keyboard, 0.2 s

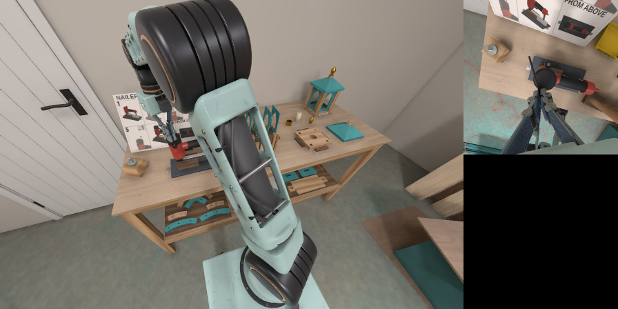R -239 389 472, 0 100 0, 67 0 74, 3. Base. Camera 616, 0 72 69, 100 0 0

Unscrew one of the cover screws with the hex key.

> f1 s1 x3
